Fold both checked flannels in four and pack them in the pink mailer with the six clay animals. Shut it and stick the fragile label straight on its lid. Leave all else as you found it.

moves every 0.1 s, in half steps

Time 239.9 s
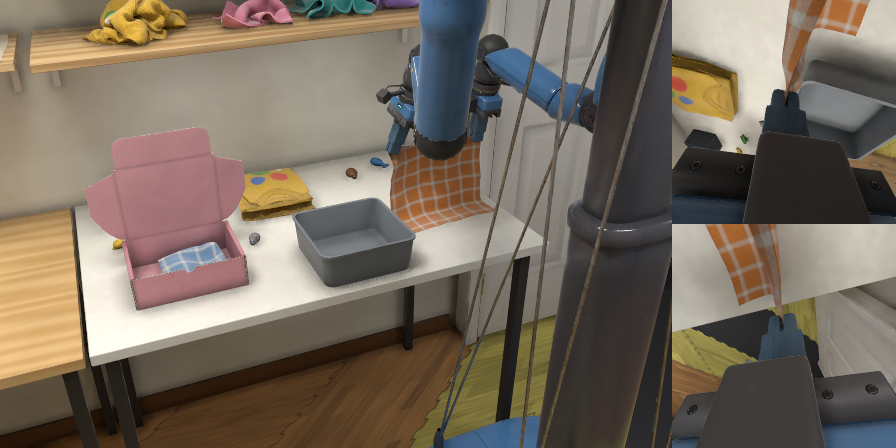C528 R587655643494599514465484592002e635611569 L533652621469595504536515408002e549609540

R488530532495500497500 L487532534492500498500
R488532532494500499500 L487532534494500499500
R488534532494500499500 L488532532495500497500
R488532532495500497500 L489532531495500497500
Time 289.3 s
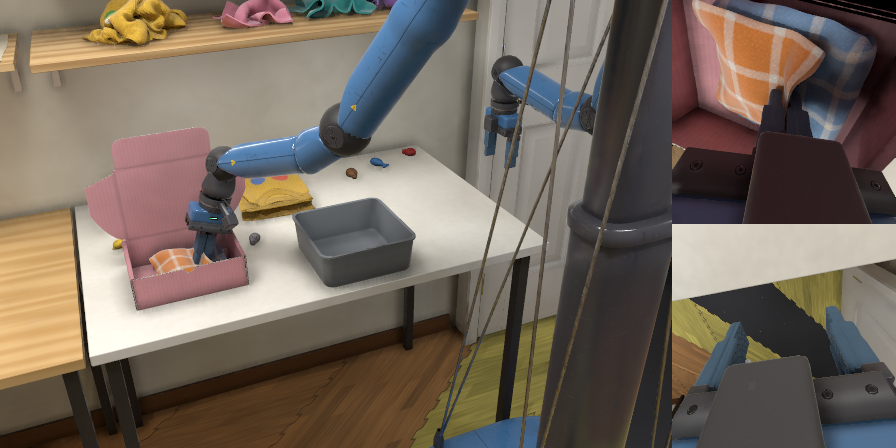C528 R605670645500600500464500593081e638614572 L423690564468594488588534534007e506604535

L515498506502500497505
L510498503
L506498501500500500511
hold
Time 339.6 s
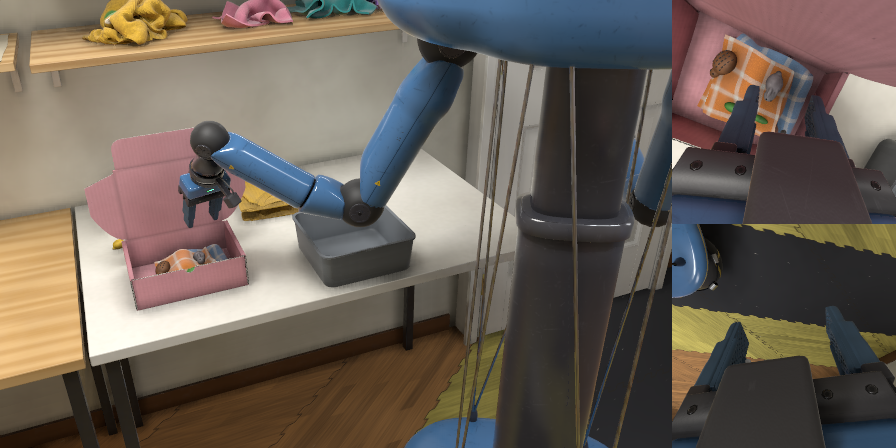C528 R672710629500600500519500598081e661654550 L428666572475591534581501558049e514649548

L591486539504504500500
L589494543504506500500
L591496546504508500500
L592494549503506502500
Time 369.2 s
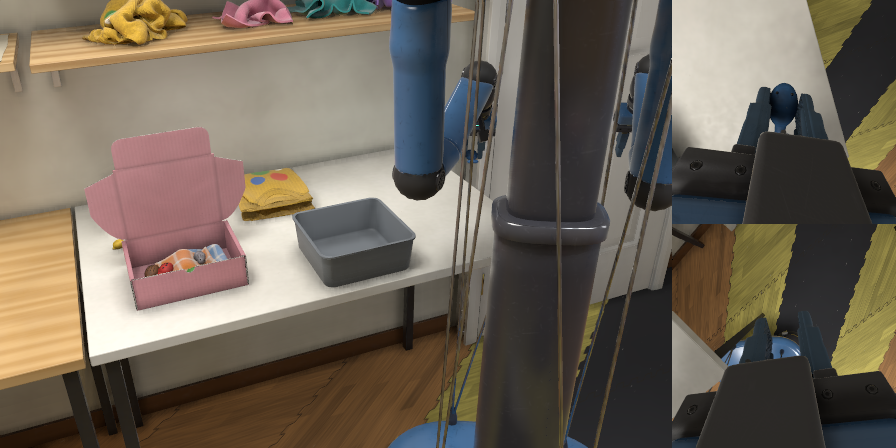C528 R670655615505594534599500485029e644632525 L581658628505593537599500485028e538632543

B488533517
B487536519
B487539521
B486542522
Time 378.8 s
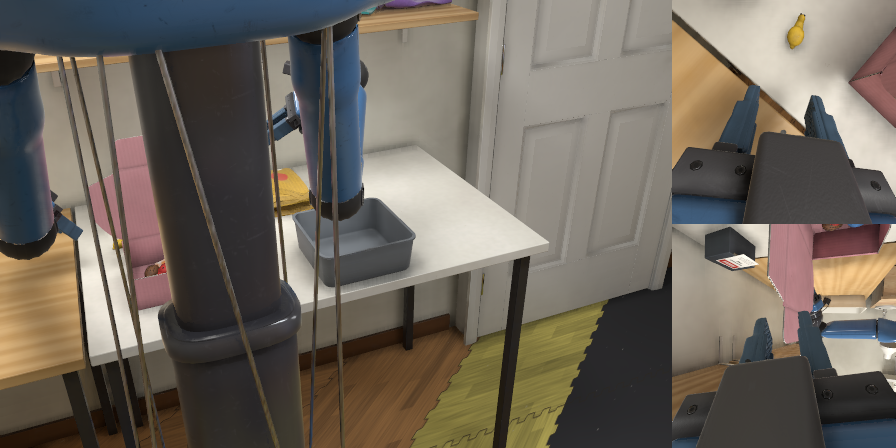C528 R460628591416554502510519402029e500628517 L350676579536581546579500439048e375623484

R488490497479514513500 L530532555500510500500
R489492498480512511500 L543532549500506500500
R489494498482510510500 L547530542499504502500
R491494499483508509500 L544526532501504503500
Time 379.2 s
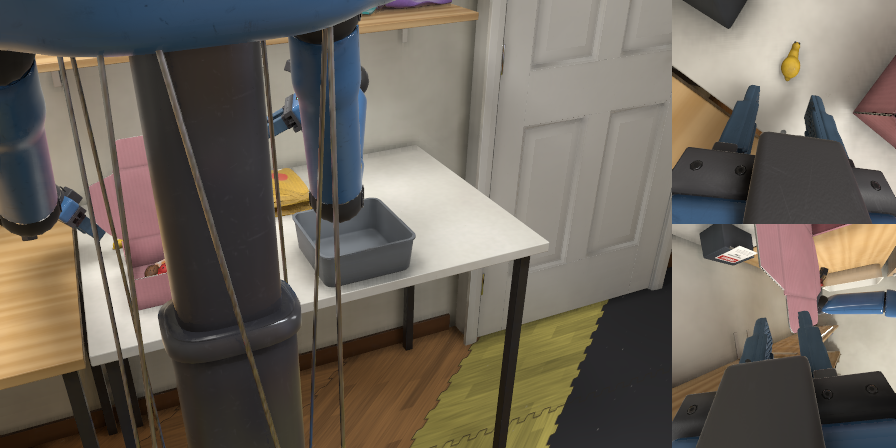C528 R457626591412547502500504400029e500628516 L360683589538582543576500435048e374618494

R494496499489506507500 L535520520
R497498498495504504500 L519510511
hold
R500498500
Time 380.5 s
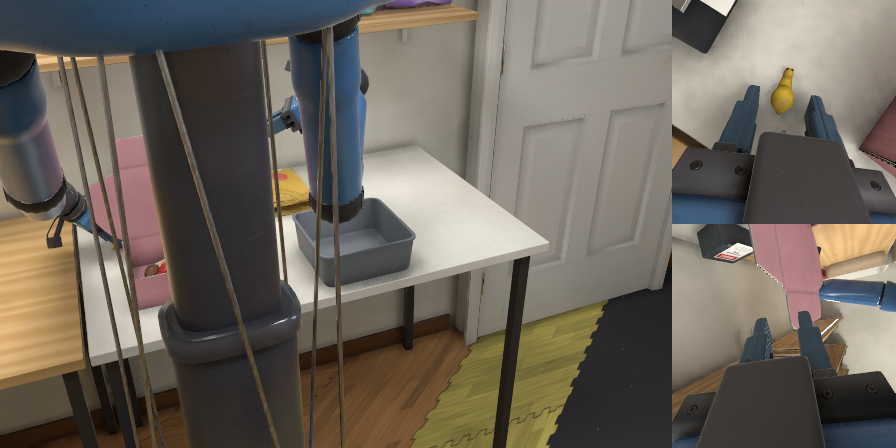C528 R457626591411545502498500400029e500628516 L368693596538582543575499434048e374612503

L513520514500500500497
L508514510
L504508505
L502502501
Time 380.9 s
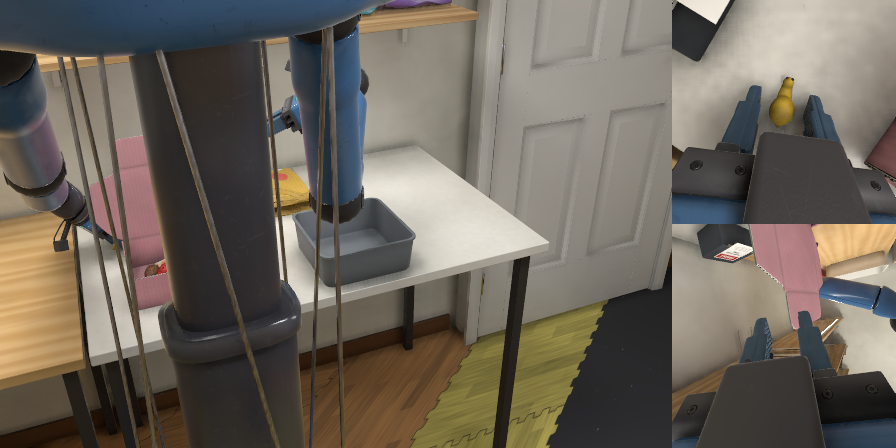C528 R457626591411545502498500400029e500628516 L369696598538582543575499434045e373607509

hold
hold
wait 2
L500500500500500500497
hold
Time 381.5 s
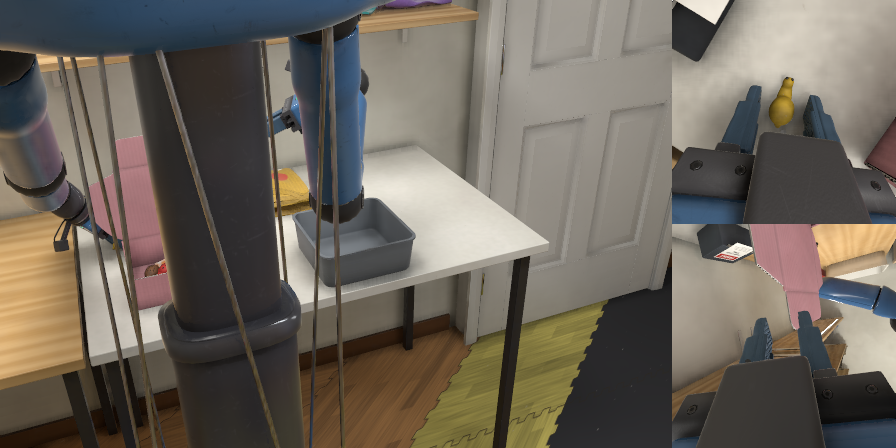C528 R457626591411545502498500400029e500628516 L369696598538582543575499434045e373607509

L500498500
hold
L500500500500500500497
hold
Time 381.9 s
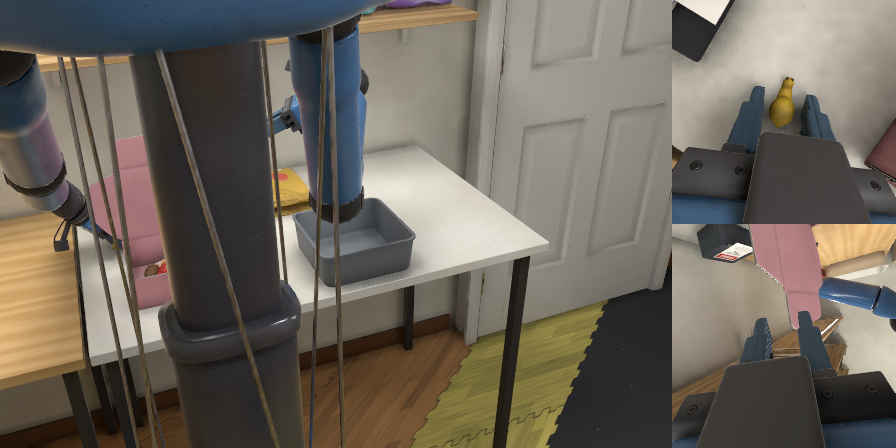C528 R457626591411545502498500400029e500628516 L369696598538582543575499434039e373607509

L500498500500500500497
hold
L501500498500500500497
hold
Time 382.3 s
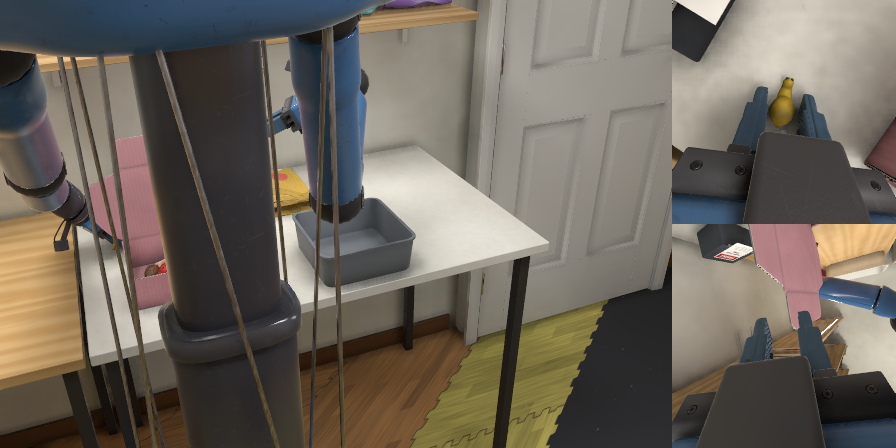C528 R457626591411545502498500400029e500628516 L370696598538582543575499434033e373607509

L500500500500500500497
hold
L500498500500500500497
hold
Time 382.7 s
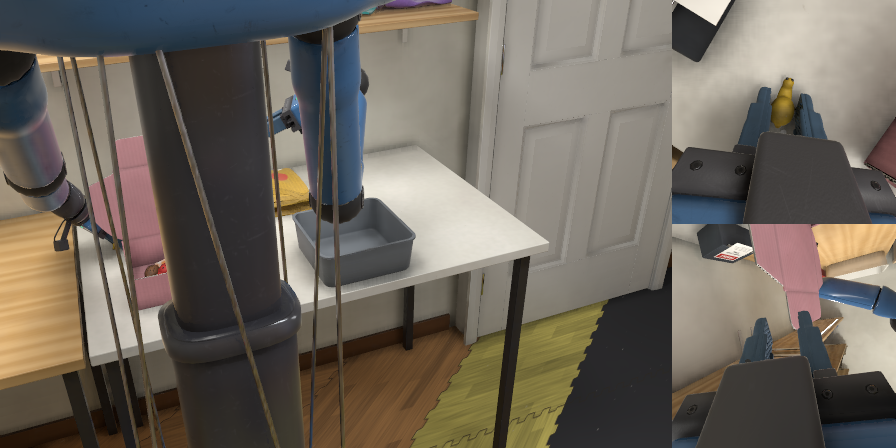C528 R457626591411545502498500400029e500628516 L370696598538582543575499434027e373607509

L500500500500500500497
hold
L500500500500500500497
hold
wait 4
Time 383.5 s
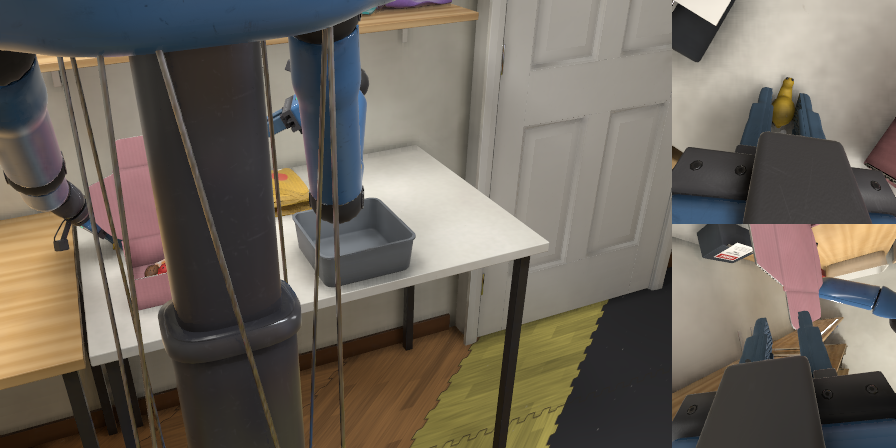C528 R457626591411545502498500400029e500628516 L369696598538582543575499434025e373607509

L493486491
L485470482
L475458471502498501500
L467452465
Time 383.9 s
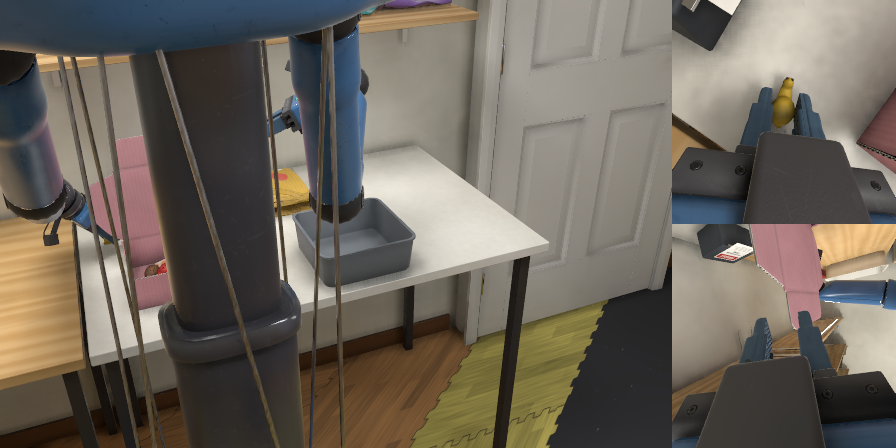C528 R457626591411545502498500400029e500628516 L365689594538582543575500434025e375614501

L461454459500498500500
L457458459500496500500
L450464455500494500500
L448466454501494498500
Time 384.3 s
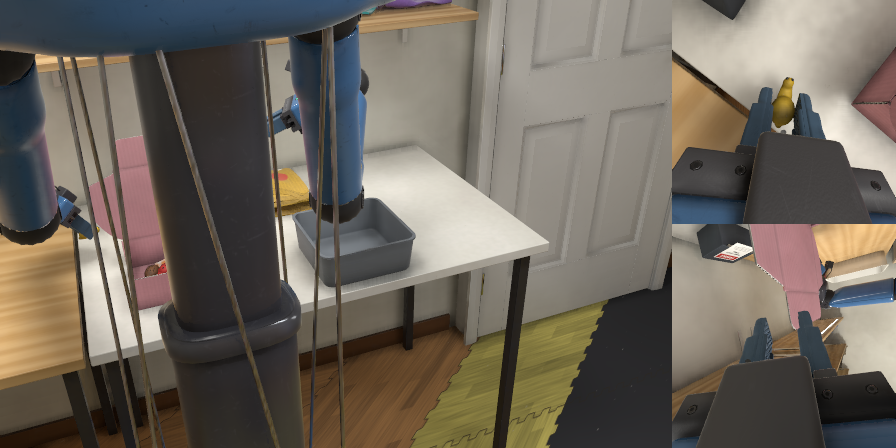C528 R457626591411545502498500400029e500628516 L355680584536582545578500437025e375620490

L458468452501494498500
L472472449500492500500
L490474441497484501500
L506472434495476501500
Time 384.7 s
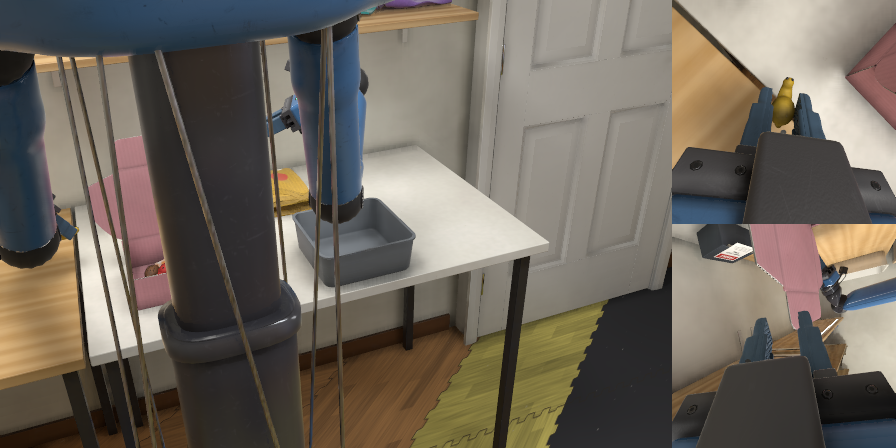C528 R457626591411545502498500400029e500628516 L350673572531582547584500445025e377625480

L516472426494472503500
L517474420494472503500
L518478422495472501500
L518482434495472501500
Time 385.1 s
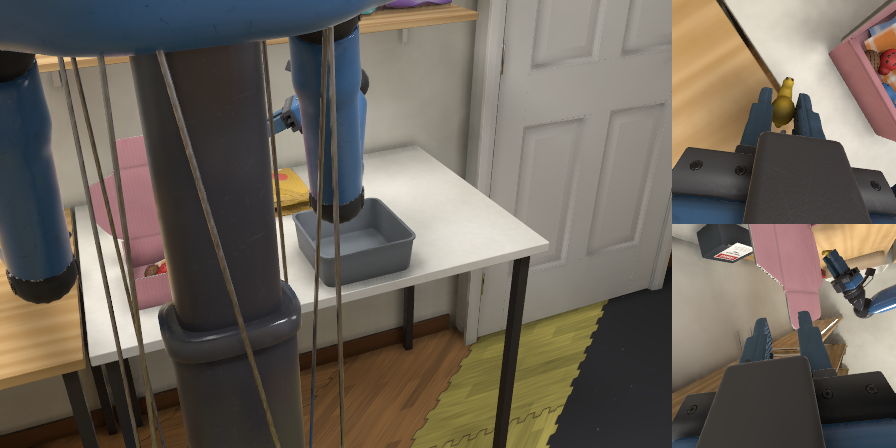C528 R457626591411545502498500400029e500628516 L354668555518585549594500465025e388631464

L518490453495472501500
L524496470496472502500
L539500486497474501500
L554500495498476499500
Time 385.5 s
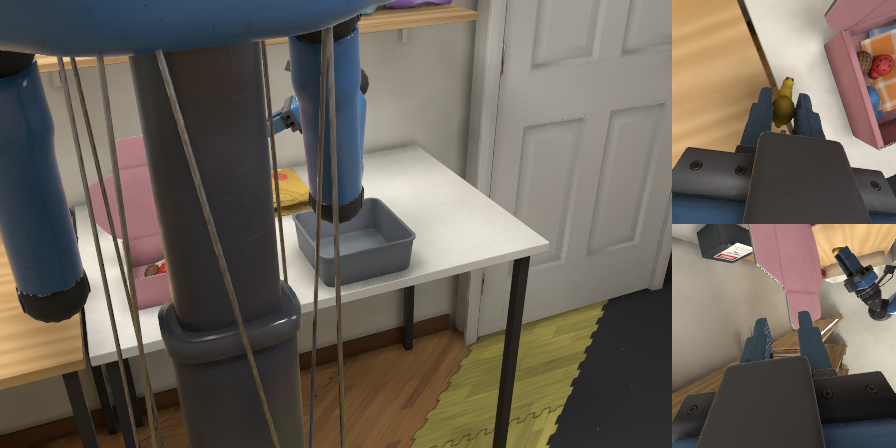C528 R457626591411545502498500400029e500628516 L361667549507587549599500485025e396632453

L570500499500476500500
L582500502500476500500
L586498504500476500500
L585498506501476498500
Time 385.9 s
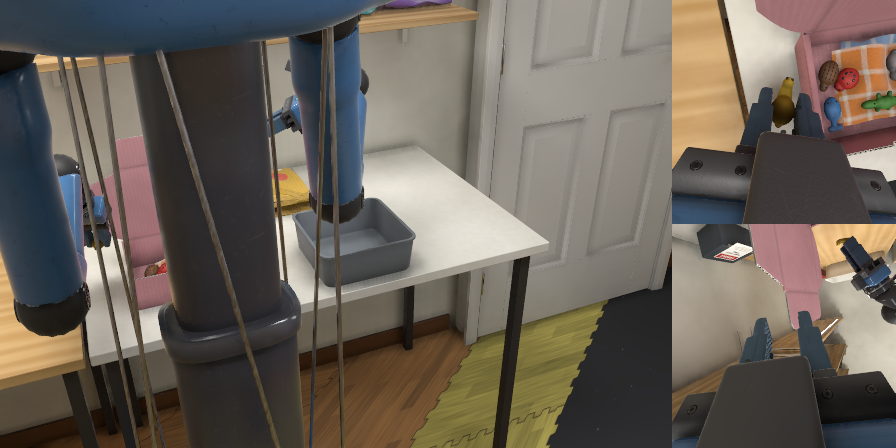C528 R457626591411545502498500400029e500628516 L379667549497587550600501504025e399632445

L582500511501478498500
L577502515501480498500
L574504525501480498500
L574508532500480500500
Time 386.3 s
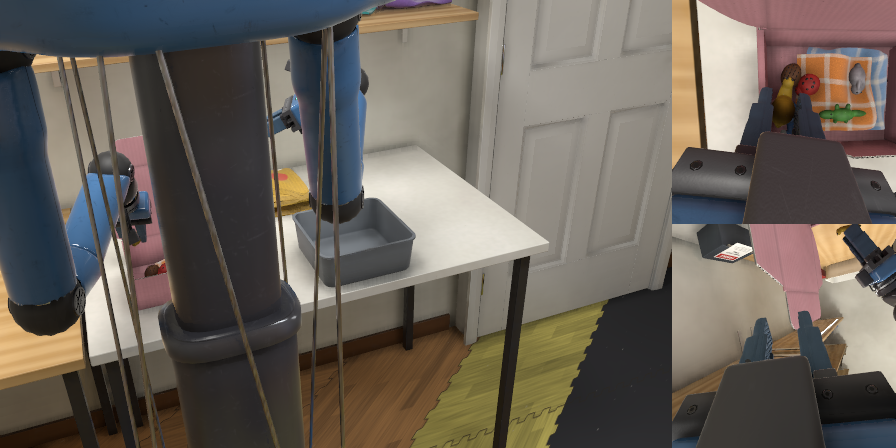C528 R457626591411545502498500400029e500628516 L396667554489586549598500520025e397632445

L571510537500480500500
L562512536501480498500
L546518536499484497500
L531528534498488499500
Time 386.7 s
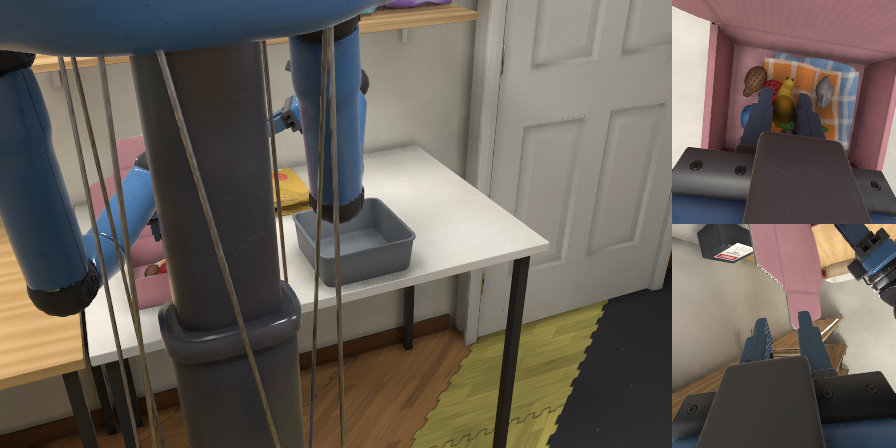C528 R457626591411545502498500400029e500628516 L408671562483587547594500534025e398632456

L517546531500492500500
L509560528
L503552518
L499534509
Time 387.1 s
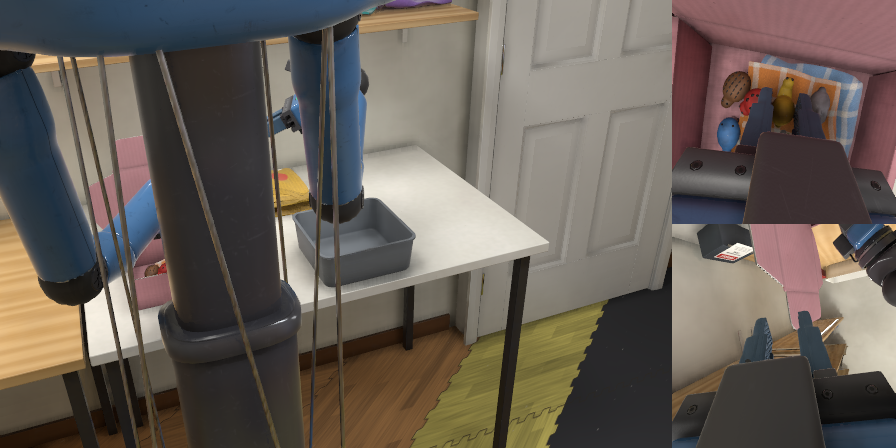C528 R457626591411545502498500400029e500628516 L410682567481586547593501536025e400631463

L498524503
L499520502
L498516499
L497510501
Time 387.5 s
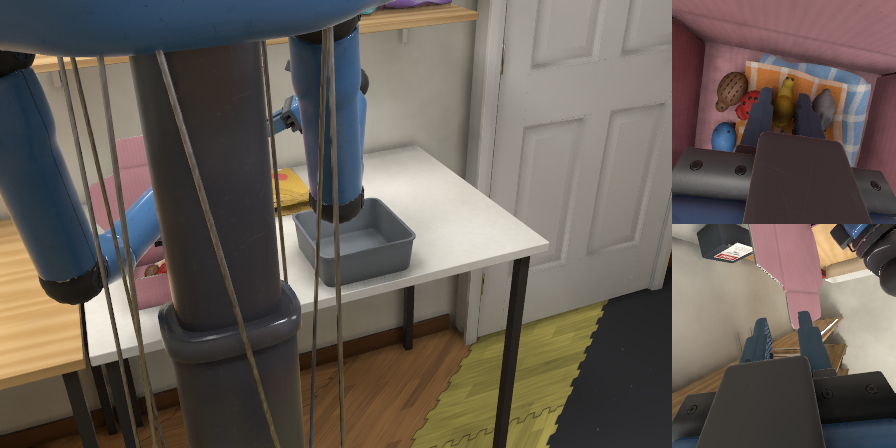C528 R457626591411545502498500400029e500628516 L410687568482586547593500536025e400631463

L498506499
L500502500
hold
hold
L500504500
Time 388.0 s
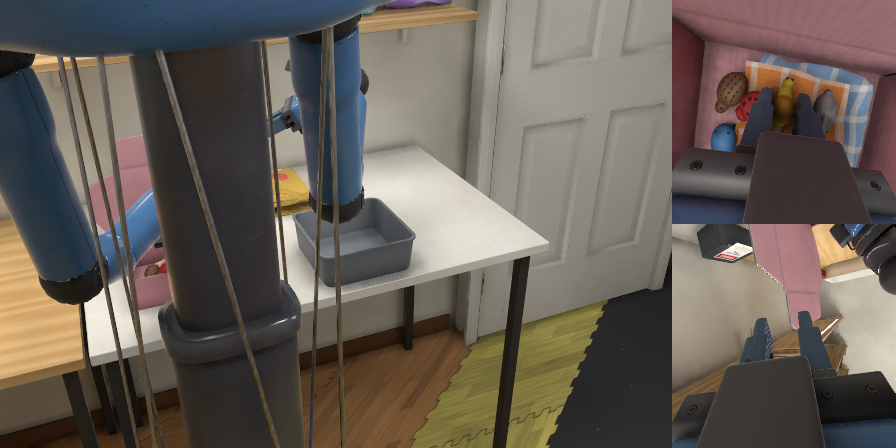C528 R457626591411545502498500400029e500628516 L410687568482586547593500536025e400631463

L500506500500500500508
hold
L500500500
hold
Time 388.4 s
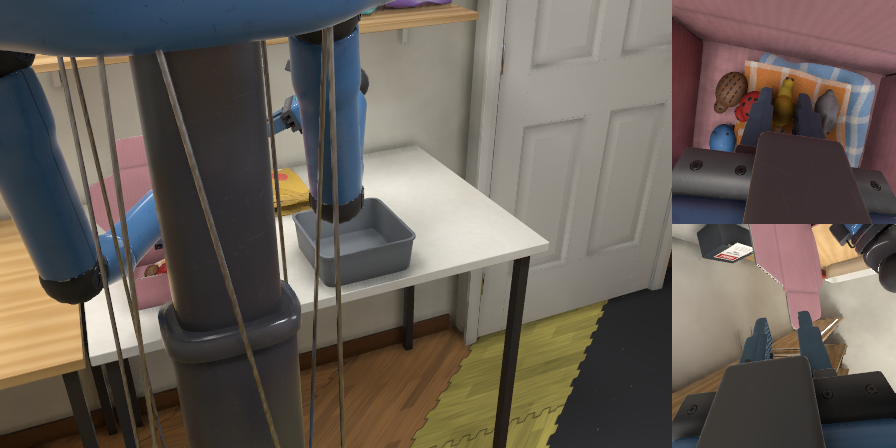C528 R457626591411545502498500400029e500628516 L410688568482586547593500536027e400631463

hold
hold
hold
hold
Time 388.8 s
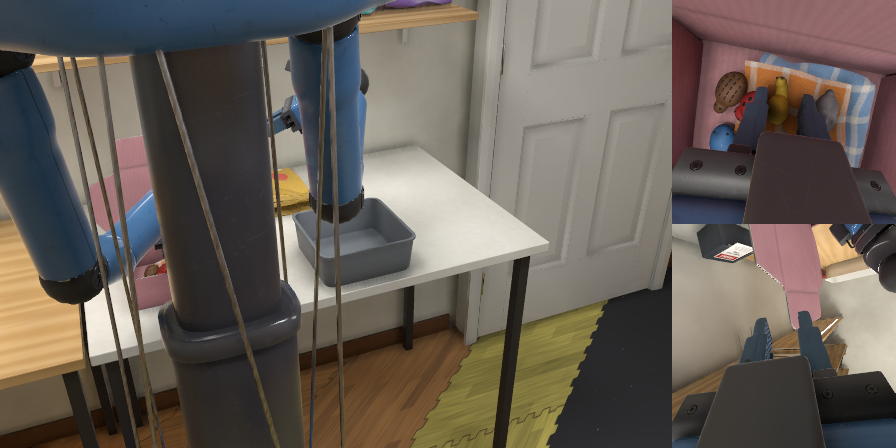C528 R457626591411545502498500400029e500628516 L410688568482586547593500536033e400631463

R496498500500498500500 L501478491
R493498500500496500500 L503454483500502500500
R490500501500494500500 L500440477501510498500
R488500500500492500500 L495434474501518498500
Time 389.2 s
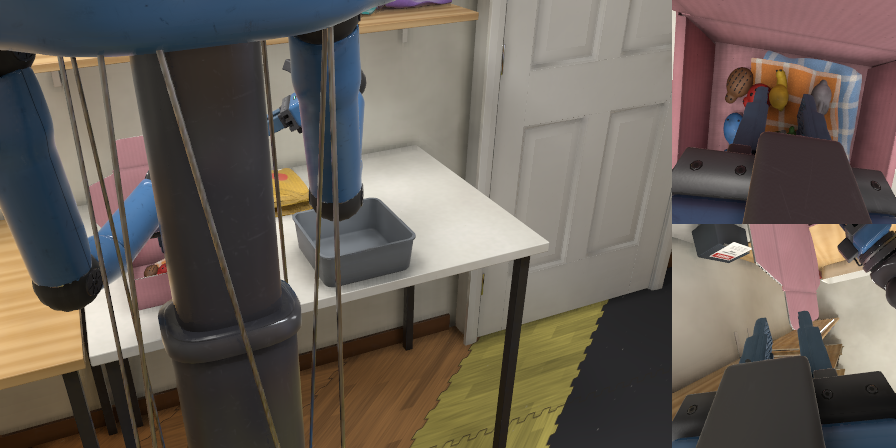C528 R455626591411545499502500400029e500628517 L410678564485586548595499531033e399632459

R486498501500492500500 L482436471502526501500
R486498501500492500500 L470442473503534502500
R487500502500492500500 L460452477504538500500
R487500502499492502500 L455460478504538500500
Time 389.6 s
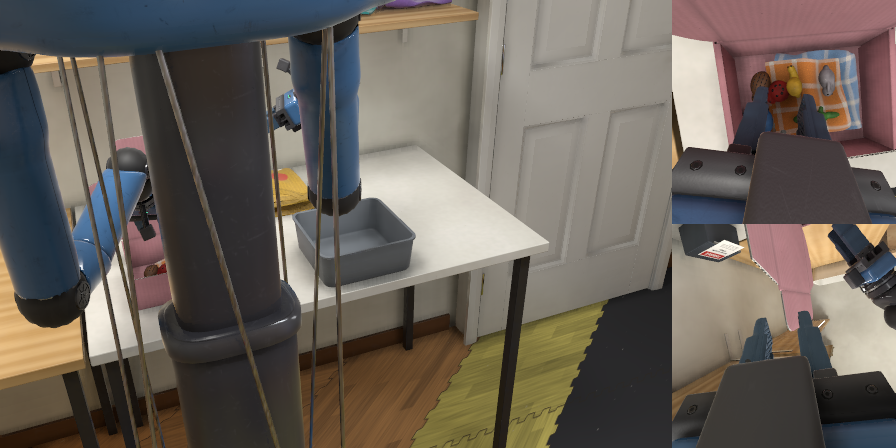C528 R452626591411545493508500400029e499627520 L403666558498585553600499505033e397632450

R487500502499490502500 L450466482505538499500
R486498504500492500500 L446470485507538500500
R486500504500492500500 L441474486508536498500
R487500502500492500500 L436476486508536498500
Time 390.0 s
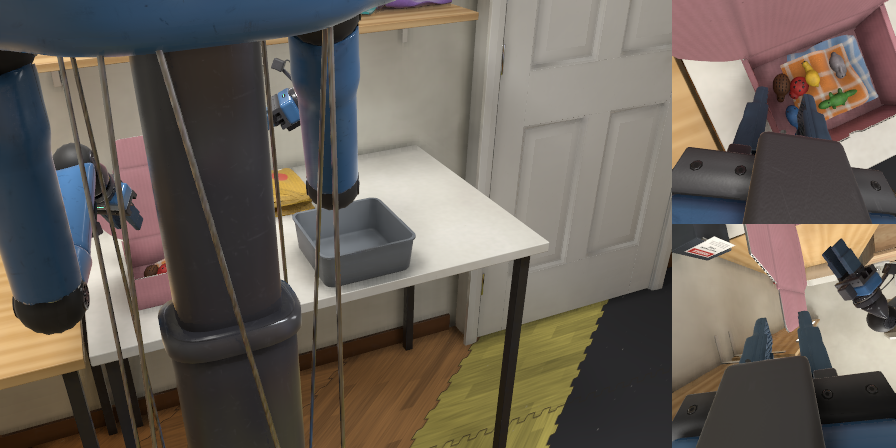C528 R449626592411544487515500401029e499626524 L390659554515582556597498477033e398632446

R487498502500492500500 L435478488508538498500
R487498502500492500500 L437482489508538498497
R487500502500492500500 L441484491508538498500
R487500502499492502500 L447486492507538500496
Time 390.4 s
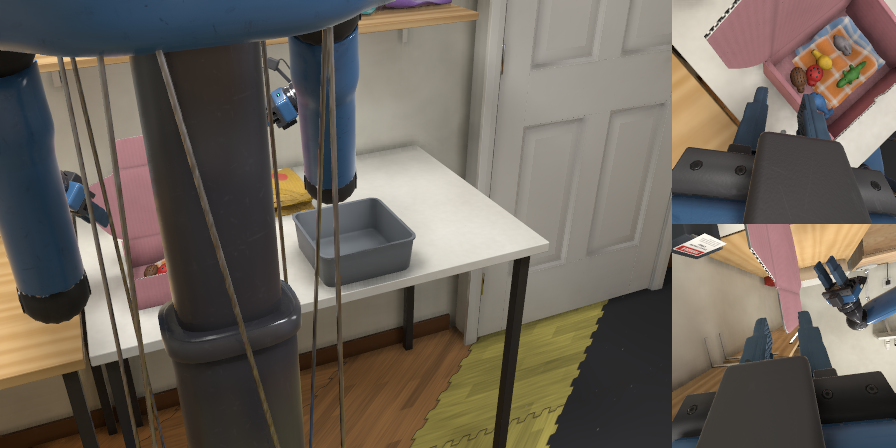C528 R446625592412544481521500402029e498624527 L377655552533577554586499449033e396632452

R486500501499492502500 L454486496508536498500
R486500501500492500497 L458486501507536495500
R487498502502490501500 L460488509505538496500
R486498504502490501500 L462490517505538496500
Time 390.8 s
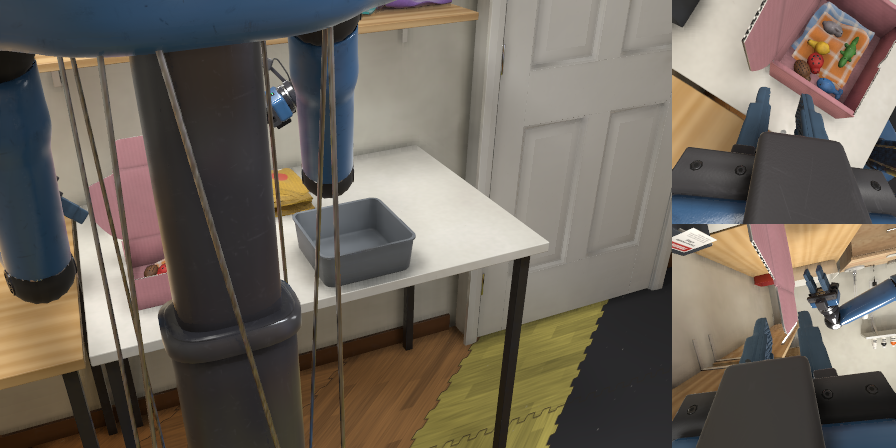C528 R443625593413543475528500404029e496623530 L367652553550573546568500427029e387631464

R486500504500492500500 L470490524503538495500
R487500502500492500500 L478492526503536495500
R490500501499492502500 L485492530502534497497
R490500501499494502500 L490492533500530500500
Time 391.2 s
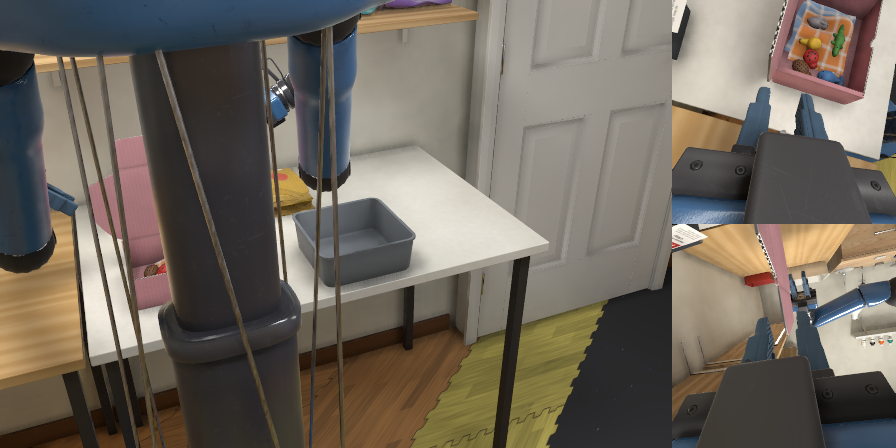C528 R440626593415543470533500406026e495621534 L363651559563570532546499411029e376625478

R492498502500496500500 L492494533501524503500
R495498501500496500500 L497496526500518500500
L499498513500510500500
hold
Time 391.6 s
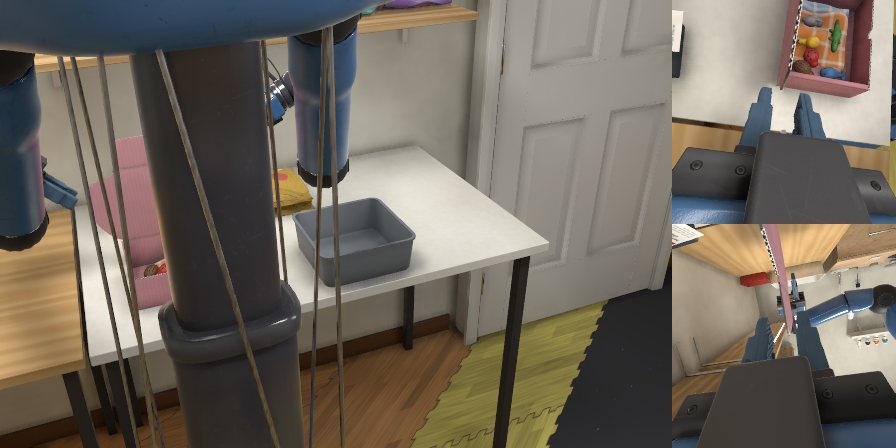C528 R439625594415542468536500407026e494620535 L362650564566571525535500406026e371621486

hold
hold
hold
hold
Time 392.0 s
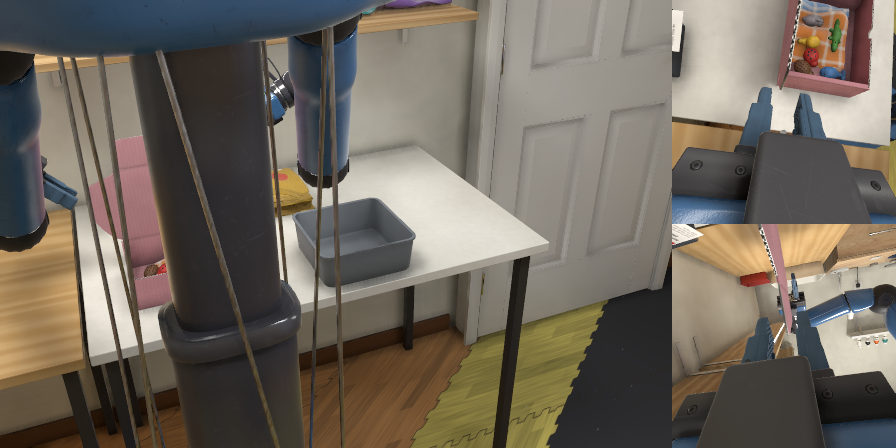C528 R439625594415542468536500407026e494620535 L362650564566571525535500406026e371621486

R492500498 L505500503
R483500493500500500496 L513500505500500500497
R476502490 L521500508
R470502487500500500493 L524500510
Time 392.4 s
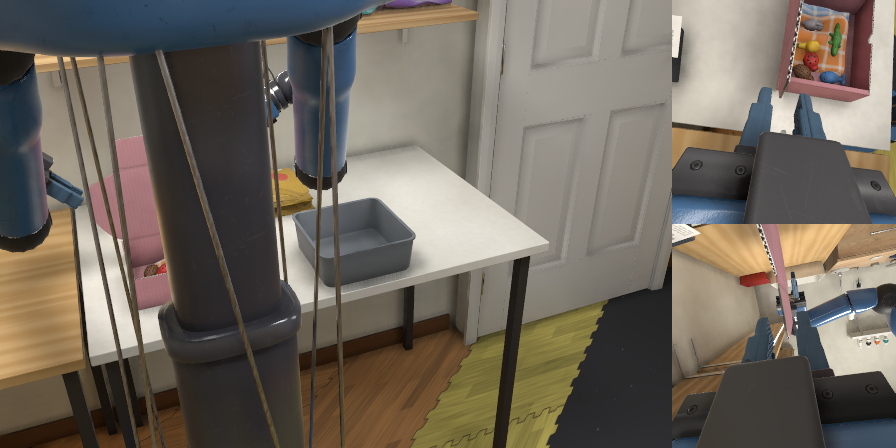C528 R435626592415543468536500407026e493621534 L365650565566571525535500406026e372621486

R468500488 L526500511
R468500488 L526502511
R472502488 L524502510500498500497
R476502490500500500497 L521500508
